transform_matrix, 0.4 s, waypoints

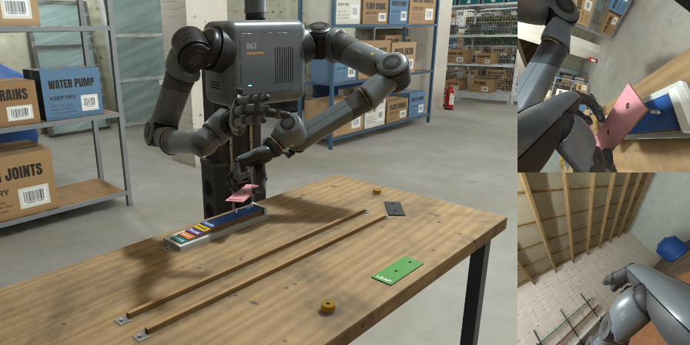R 473 -230 365, 86 51 6, 45 -82 36, 96, tips 17 -13 122, 29 106 123, 6 107 125, -18 107 121. L 255 -184 104, 34 -45 -83, 72 69 -8, 27, tips 16 -17 108, 27 -75 109, 6 -45 63, -13 -42 56. Base. Camera 1305 -817 525, -80 52 -28, 55 83 -2
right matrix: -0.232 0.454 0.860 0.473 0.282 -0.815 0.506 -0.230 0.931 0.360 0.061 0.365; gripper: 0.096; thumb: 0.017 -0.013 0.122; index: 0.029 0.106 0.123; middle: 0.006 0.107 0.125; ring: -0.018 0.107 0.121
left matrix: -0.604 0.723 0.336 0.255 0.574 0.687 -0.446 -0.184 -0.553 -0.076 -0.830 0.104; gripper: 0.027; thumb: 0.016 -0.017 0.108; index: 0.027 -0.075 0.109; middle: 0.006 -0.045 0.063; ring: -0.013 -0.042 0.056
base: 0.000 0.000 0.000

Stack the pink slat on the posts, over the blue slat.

right matrix: -0.233 0.455 0.860 0.473 0.281 -0.815 0.507 -0.230 0.931 0.360 0.061 0.364
left matrix: -0.334 0.933 0.135 0.203 0.767 0.352 -0.536 -0.227 -0.548 -0.075 -0.833 0.094; gripper: 0.011; thumb: 0.019 -0.032 0.104; index: 0.026 -0.061 0.104; middle: 0.006 -0.045 0.064; ring: -0.013 -0.041 0.057
